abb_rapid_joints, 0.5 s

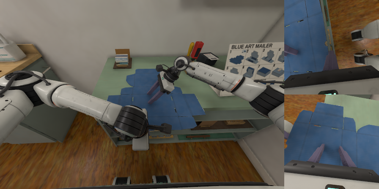R joints 74 34 -77 82 -82 70 -47, 528 -61 19, 0 51 -86, 100 0 0, 62. L joints 83 16 -98 127 -119 80 22, 320 -31 -1, 24 -20 -95, -97 0 -25, 0. Torso joints 305. Base. Head -2 47. Camera 148 -2 454, 68 -2 -73, -3 -100 0
T_ROB_R: MoveAbsJ [73.6,33.6,-77.1,81.9,-82.0,70.0,-47.4], vmax, fine, tool0;
T_ROB_R: g_MoveTo 62.4;
T_ROB_L: MoveAbsJ [83.2,15.8,-98.5,126.6,-119.0,80.1,22.2], vmax, fine, tool0;
T_ROB_L: g_MoveTo 0.0;
Set_torso [304.8];
Set_base [0.0,0.0,0.0];
Set_head [-1.7,47.0];

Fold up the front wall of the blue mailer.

T_ROB_R: MoveAbsJ [73.0,33.3,-77.6,81.4,-82.5,69.4,-47.6], vmax, fine, tool0;
T_ROB_L: MoveAbsJ [86.9,16.9,-93.5,125.5,-112.1,81.5,18.6], vmax, fine, tool0;
T_ROB_L: g_MoveTo 0.5;
Set_head [-1.6,47.0];
